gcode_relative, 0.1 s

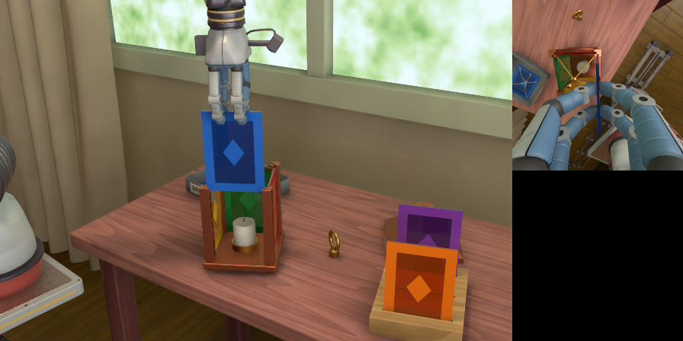R 660 -254 309, 0 1 -100, -80 -60 0, 0, tips 18 -6 146, 18 8 146, -18 8 146, -18 -6 146. Base. Camera -28 -1025 658, 63 66 -40, 71 -70 -4

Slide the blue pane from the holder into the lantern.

G91 G1 X0.0 Y0.0 Z-3.9
M100 (thumb) 0.0 -1.9 0.9
M100 (index) 0.0 1.4 1.0
M100 (middle) 0.0 1.6 1.2
M100 (ring) 0.0 -1.7 1.4
